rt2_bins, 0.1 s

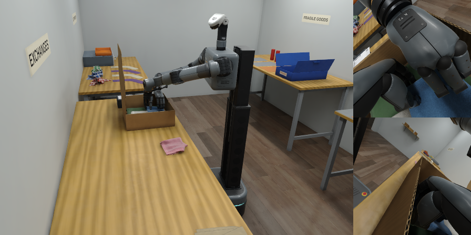R 441 -209 53, -3 21 -98, -14 97 21, 26, tips 17 26 124, 25 68 125, 6 68 124, -15 69 121. L 532 -197 54, -5 26 -96, -16 95 26, 27, tips 17 -25 124, 25 -68 125, 6 -68 125, -14 -68 121. Base. Camera 544 1791 860, -10 -91 -41, -99 11 1

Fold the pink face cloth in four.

0 129 126 130 126 127 128 186 128 128 128 128 128 128 128 128 128 128 128 128 128 126 130 127 128 128 184 128 128 128 128 128 128 128 128 128 128 128 128 128 128 128
